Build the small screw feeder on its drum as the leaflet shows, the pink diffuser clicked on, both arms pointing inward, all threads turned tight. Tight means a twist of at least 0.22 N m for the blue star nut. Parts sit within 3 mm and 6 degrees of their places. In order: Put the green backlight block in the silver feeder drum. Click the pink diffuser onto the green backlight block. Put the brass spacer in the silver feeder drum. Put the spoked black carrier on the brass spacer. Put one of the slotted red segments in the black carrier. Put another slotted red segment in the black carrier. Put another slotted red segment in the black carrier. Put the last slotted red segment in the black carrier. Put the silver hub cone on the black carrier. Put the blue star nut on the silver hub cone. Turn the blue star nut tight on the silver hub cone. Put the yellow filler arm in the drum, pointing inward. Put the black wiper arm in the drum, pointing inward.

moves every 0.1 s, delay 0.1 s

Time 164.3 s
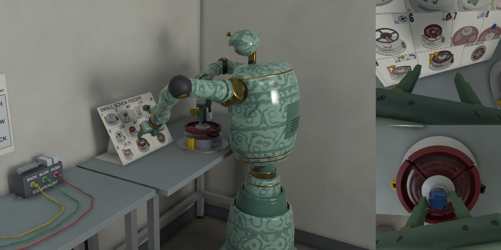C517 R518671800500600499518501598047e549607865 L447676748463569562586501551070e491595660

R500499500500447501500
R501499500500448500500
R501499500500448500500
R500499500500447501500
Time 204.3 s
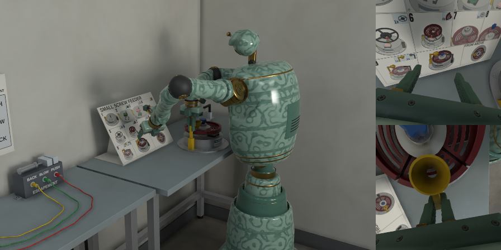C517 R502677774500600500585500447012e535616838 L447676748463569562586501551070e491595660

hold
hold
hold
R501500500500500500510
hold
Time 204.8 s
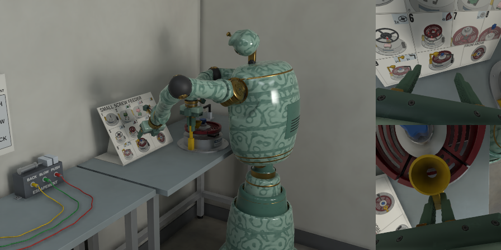C517 R502677774500600500585500447012e535616839 L447676748463569562586501550070e491595660

hold
hold
R500493500
R500483500
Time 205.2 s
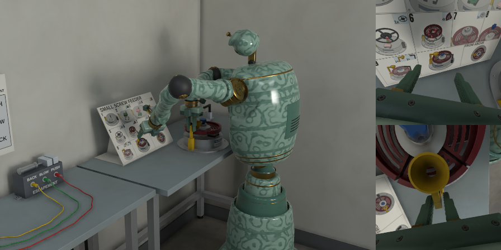C517 R502677774500600500585500447022e535616839 L447676748463569562586501550070e491595660

R501474500500500500540
R501469500500500500540
R500474500500500500540
R500488500500500500533
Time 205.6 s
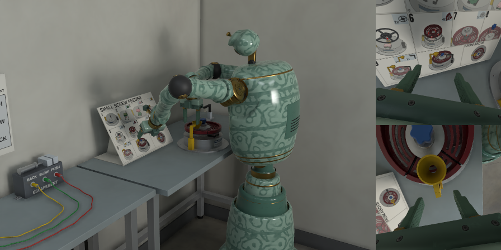C517 R502665774500600500585500447061e535610839 L447676748463569562586501550070e491595660

hold
hold
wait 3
R500498500 L501498500
R501493500e502492499 L501493500e500490503
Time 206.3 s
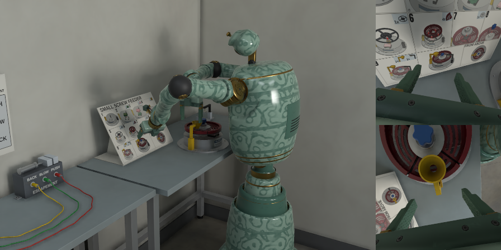C517 R502664774500600500585500447095e535608839 L447676748463569562586501550070e491595660

R501487500e504484498 L501486500e499481505
R501482500e506479497 L501480499e500475505
R501477500e506475497 L501477499e501472505
R501474500e506474497 L500474500500500501500e502469506
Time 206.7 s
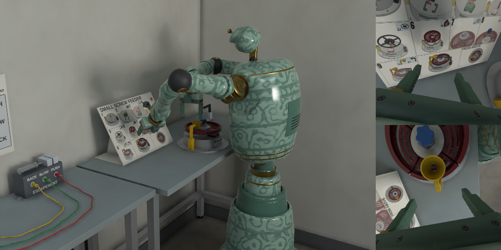C517 R503658774500600500585500447095e536602838 L447671748463569562586501550070e491588661

R500477500e505476497 L500477500e501473505
R500480500e505478497 L501479500e501476503
R501481499e505479497 L501480499e501478503
R501479500e505478497 L500479500e501477503
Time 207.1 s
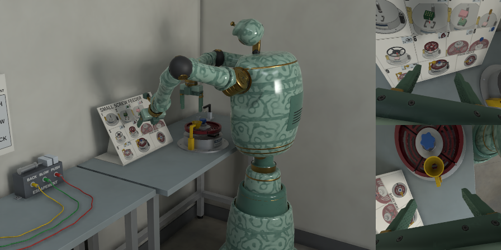C517 R503648774500600500585500447095e539591837 L447661748462569562586501551070e491576663

R500479500e505477497 L500479500e501477503
R500481500e505478497 L501480500e501479502
R501481500e504479498 L501480500e501479502
R501481500e504480498 L500482500e500480502
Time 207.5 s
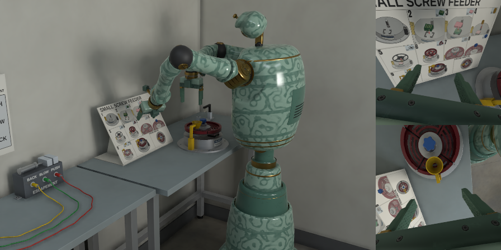C517 R503639774500600500585500447095e541581835 L447652748462569562586501551070e492566664

R500479500e504478498 L500480500e500478503
R500478500e504477497 L500478500e501476503
R501479500e504478498 L501479500e501477502
R500480500e504478498 L501480500e501478502
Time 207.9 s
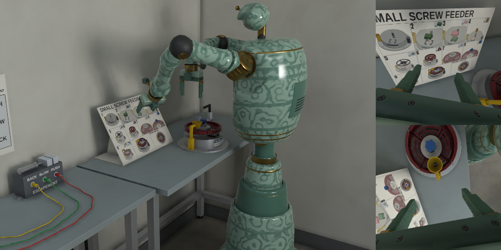C517 R503630774500600500585500447095e543571834 L447643748463569562586501550070e492556666

R500481501e503478498 L500481499e501479502
R500482500e503480498 L500482500500500499500e500480502
R500485500e503481498 L500485500e498483502
R500491500e502486499 L500491500e498488502
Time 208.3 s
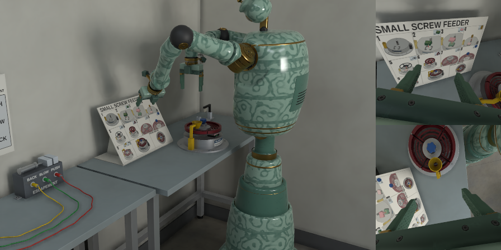C517 R502622774500600500585500447095e544562833 L447635748463569562586501550070e492547667

Re501494500
hold
hold
hold
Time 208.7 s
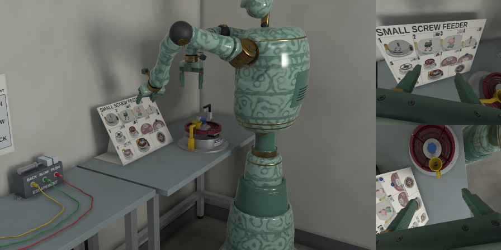C517 R502620774500600500585500447095e545559833 L447633748463569562586501550070e492544667

hold
hold
R500499501499499500500
R500501502498497500500
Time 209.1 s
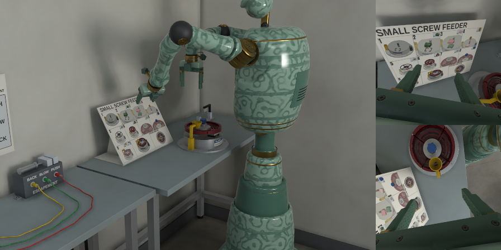C517 R502620774500600500585500447095e545559833 L447633748463569562586501550070e492544667

R500502502497494499500
R500503503495490499500e502500507
R499504505493487499500
R499505506491485500500e506502516
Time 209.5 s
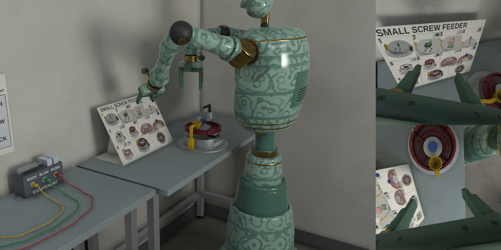C517 R502621775501600495589497455095e545559835 L447633748463569562586501550070e492544667

R498506507489483501500e506501516
R498506508487481503500e508503520
R497506508485480504500e509505521
R496505510484479507500e511508524
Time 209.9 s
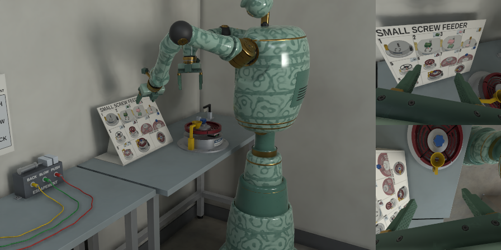C517 R501624778503598480598494481095e548560842 L447633748463569562586501550070e492544667

R494504511483479510500e513508525
R493504513482479513500e515509526
R491502516482481518500e518508528
R489502519483483522500e521508529
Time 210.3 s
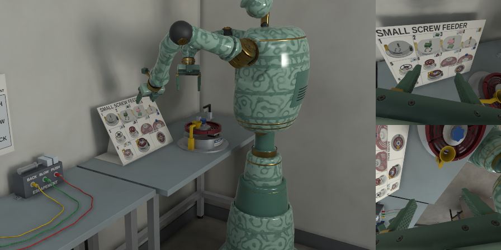C517 R498626783499590456599507513095e554564853 L447632748463569562586501550070e492544667

R486500524485485525500e523508528
R484500529487488528500e524510527
R483501535491492531500e525510526
R482501542496496533500e527510525
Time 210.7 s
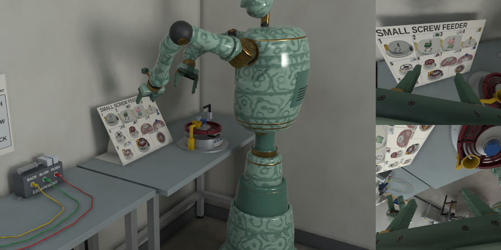C517 R492626793481574435583547529095e563568865 L447632748463569562586501550070e492544667

R483502550500500534500e529510524 L501499500
R485505558505503533500e532509523
R488508565511507531500e533510521
R493511571517509528500e534508519
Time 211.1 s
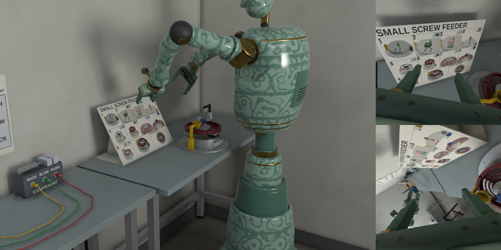C517 R485628815449556434550581531095e576572875 L447632748463569562586501550070e492544667

R500515575521511524500e532507516
R507518578525512519500e533506514
R515521578527513514500e532506512
R522523577529513509500e531505510
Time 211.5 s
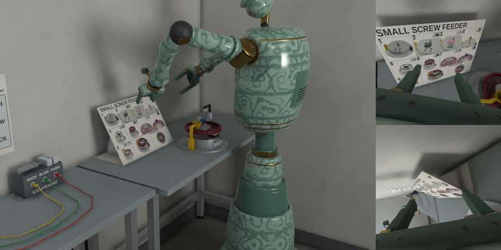C517 R484634848422549461526582551095e591575883 L447632748463569562586501550070e492544667

R529525575530512504500e530504508
R535525570529511499500e528503506
R539524563527510495500e527503505
R542523556525509492500e525502504
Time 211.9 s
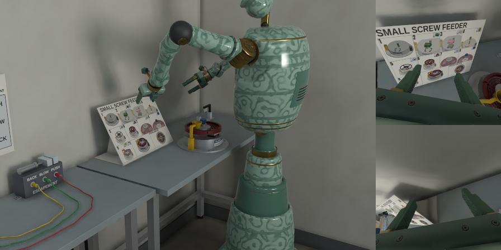C517 R497645881414552498532556577095e605577886 L447632748463569562586501550070e492544667

R542521549522507490500e522502502
R540518541519506489500e519500501
R538516534516505489500e516500501
R534514527513504490500e513500501
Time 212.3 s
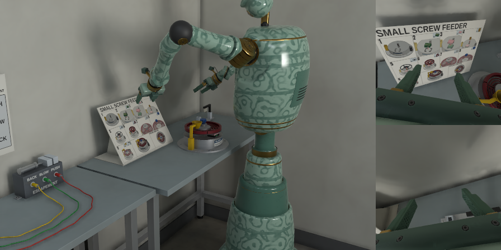C517 R515654903424559526547522585095e615578887 L447632748463569562586501550070e492544667

R527510520509502491500e511500500
R520507514507502493500
R513504508504501496500
R506502503502501498500
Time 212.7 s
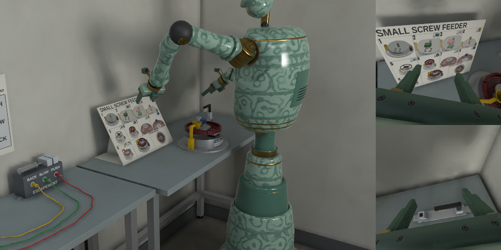C517 R528659913434564539552502585095e620578887 L447632748463569562586501550070e492544667

hold
R499500500500500500500
hold
hold
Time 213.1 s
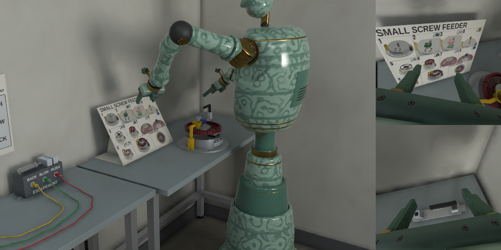C517 R529660914435564541553500585095e620578887 L447632748463569562586501550070e492544667

R501505499
R501515498
R500521499
R500522500
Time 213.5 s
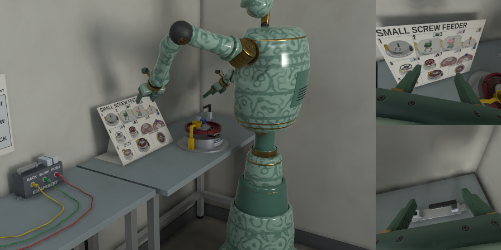C517 R529663913435564540553500585095e620580887 L447632748463569562586501550070e492544667

R501516499
R501506499
hold
hold
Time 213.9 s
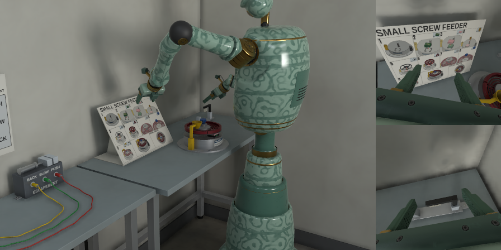C517 R529670913435564540553500585095e618585886 L447632748463569562586501550070e492544667

R500501500
R496505503
R493511506
R493518505
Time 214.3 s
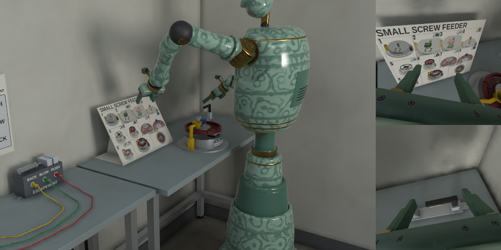C517 R528671914435564540553500585095e617586886 L447632748463569562586501550070e492544667

R496522503501500500500
R499520501
R501515500
R501508500
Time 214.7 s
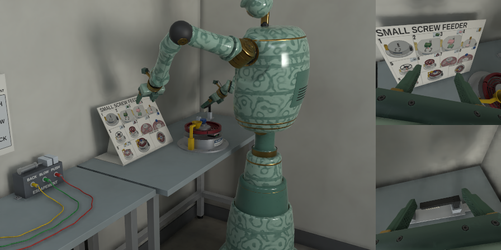C517 R526680915435564541553499585095e612593884 L447632748463569562586501550070e492544667

hold
hold
R500499500500500500460
R500499500500500500460
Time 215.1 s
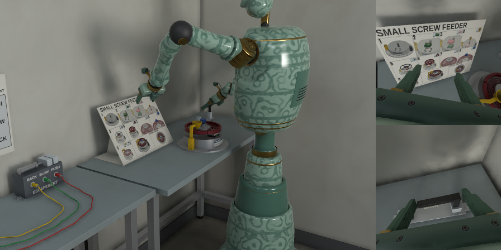C517 R526682915435564541553499585095e612595883 L447632748463569562586501550070e492544667

R500499499500500500460
R500499499500500500490
R500499499500500500490
R501499499500500500490
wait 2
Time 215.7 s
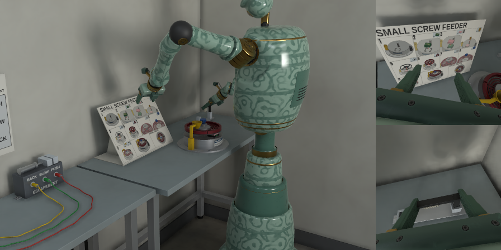C517 R526682915435564541553499585080e612595883 L447632748463569562586501550070e492544667

R500500500
hold
hold
R500486500
R500471499
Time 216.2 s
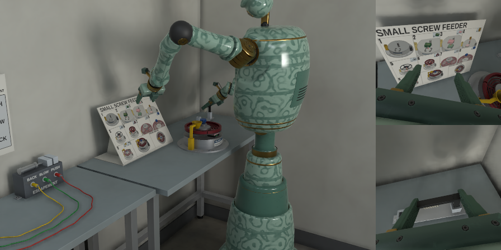C517 R526682916435564541553499585080e612595883 L447632748463569562586501550070e492544667

R501459493
R501456484
R501469467
R502486453
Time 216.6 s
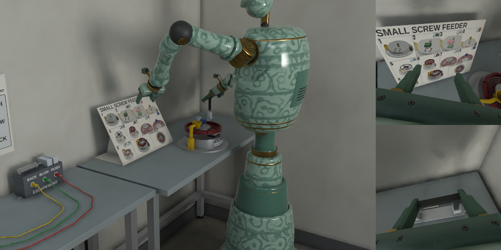C517 R526666912435564541553499585080e616583887 L447632748463569562586501550070e492544667

R501496446
R501499444e492506499
R501500443499500500500
R501500444
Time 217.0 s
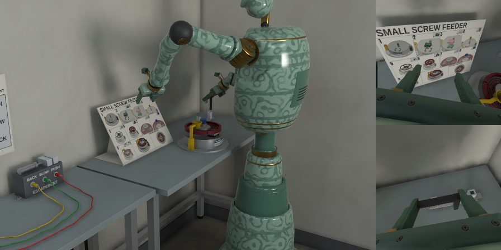C517 R527663890435564541553499585080e617583887 L447632748463569562586501550070e492544667

R502500444
R502500443
R501500444
R501500444e472525487
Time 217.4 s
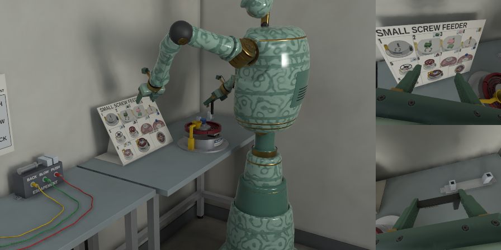C517 R528663865435565541553500585080e610590884 L447632748463569562586501550070e492544667

R502500444e470527483
R502500444
R501500444
R501500447
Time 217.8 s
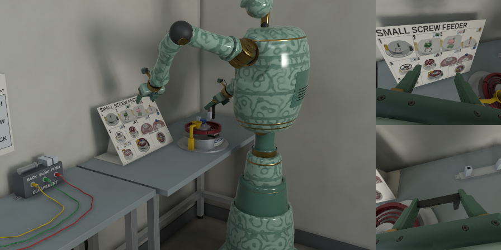C517 R528663841435565540553500585080e597602877 L447632748463569562586501550070e492544667

R502500456
R501500466
R501500481
hold
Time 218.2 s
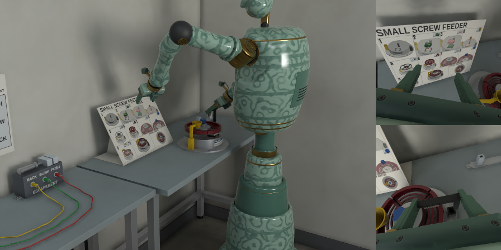C517 R529663821435565541553500585080e590617865 L447632748463569562586501550070e492544667

hold
hold
hold
hold
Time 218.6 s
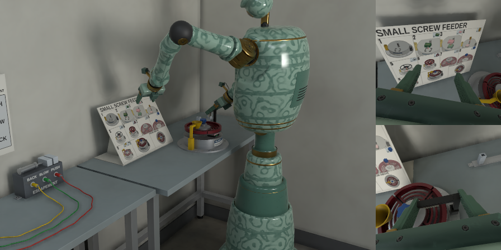C517 R529663819435565541553500585080e590618864 L447632748463569562586501550070e492544667

R499501500
R498504500
R498505500500501500500
R499505500
R500505500e497498500
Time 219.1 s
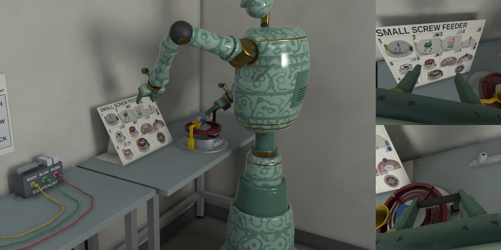C517 R528664820436564541554500584080e589618864 L447632748463569562586501550070e492544667

R500505499
R500505499
R500505500
R501505500
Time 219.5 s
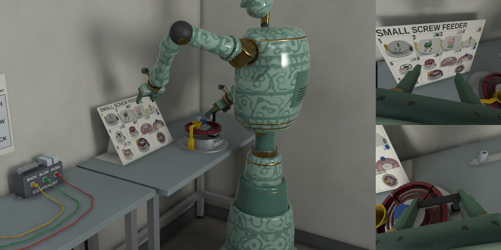C517 R528667819436565541554500584080e588618863 L447632748463569562586501550070e492544667

R501505500
R500505500
R500505500
R501505500
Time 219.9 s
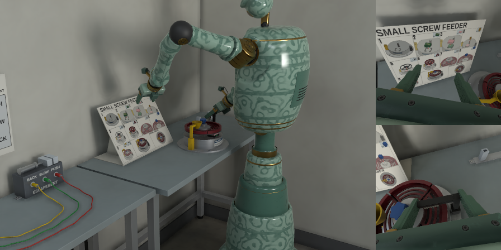C517 R528669819436564541554500584080e588618863 L447632748463569562586501550070e492544667

R501505500
R500505500
R500505500
R501505500
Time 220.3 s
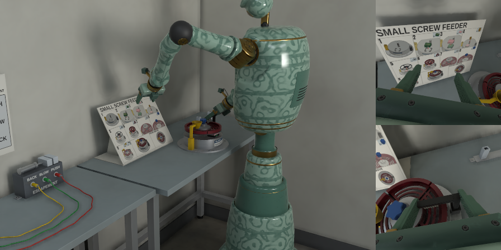C517 R528672819436564541554500584080e588619862 L447632748463569562586501550070e492544667

R501505500
R500505500
R500505500
R500500500
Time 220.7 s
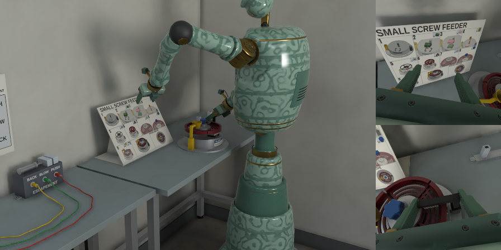C517 R528673819436564542554499584080e588619862 L447632748463569562586501550070e492544667

R500499501
hold
hold
hold
